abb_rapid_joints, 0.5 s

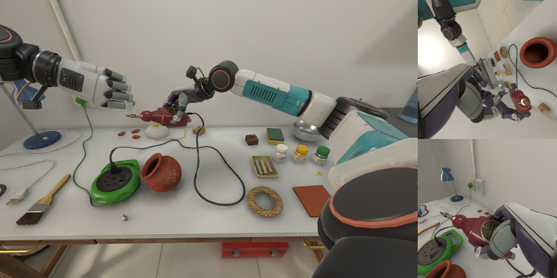R joints 44 76 -26 108 82 -49 51, 577 -325 950, 20 60 -77, 97 -25 6, 67, tips 15 11 123, 21 94 122, 4 92 123, -11 99 121, -28 99 100. L joints 100 3 -75 54 -38 79 33, 554 -210 1044, 15 -87 -47, 99 12 11, 12, tips 17 -26 104, 18 -69 105, 6 -36 87, -9 -32 78, -19 -32 70. Torso joints 278. Camera 140 -63 1201, 57 -59 -58, -72 -70 0
T_ROB_R: MoveAbsJ [44.2,76.4,-26.1,108.4,82.2,-48.8,51.5], vmax, fine, tool0;
T_ROB_R: g_MoveTo 66.7;
T_ROB_R: Set_thumb [15.4,11.5,122.7];
T_ROB_R: Set_index [21.2,94.1,121.8];
T_ROB_R: Set_middle [3.9,92.3,123.0];
T_ROB_R: Set_ring [-11.5,99.5,121.0];
T_ROB_R: Set_little [-28.3,99.3,99.5];
T_ROB_L: MoveAbsJ [100.1,2.8,-75.3,54.1,-37.6,79.2,32.7], vmax, fine, tool0;
T_ROB_L: g_MoveTo 11.6;
T_ROB_L: Set_thumb [17.4,-26.0,103.9];
T_ROB_L: Set_index [17.8,-69.2,104.8];
T_ROB_L: Set_middle [6.4,-36.1,86.6];
T_ROB_L: Set_ring [-8.6,-31.6,78.0];
T_ROB_L: Set_little [-18.6,-31.9,70.3];
Set_torso [278.4];

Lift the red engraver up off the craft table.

T_ROB_R: MoveAbsJ [38.8,72.8,-17.7,96.1,113.9,-49.4,14.5], vmax, fine, tool0;
T_ROB_R: g_MoveTo 52.0;
T_ROB_R: Set_thumb [19.4,58.5,104.7];
T_ROB_R: Set_index [20.7,71.1,123.4];
T_ROB_R: Set_middle [4.6,70.3,120.6];
T_ROB_R: Set_ring [-12.1,98.4,121.9];
T_ROB_R: Set_little [-28.2,99.8,99.2];
T_ROB_L: MoveAbsJ [100.0,3.0,-75.4,54.7,-37.7,78.8,32.9], vmax, fine, tool0;
T_ROB_L: g_MoveTo 11.8;
T_ROB_L: Set_thumb [17.3,-25.8,103.7];
T_ROB_L: Set_index [17.7,-69.4,104.9];
T_ROB_L: Set_middle [6.4,-36.2,86.8];
T_ROB_L: Set_ring [-8.7,-31.8,77.5];
T_ROB_L: Set_little [-18.2,-32.0,70.6];
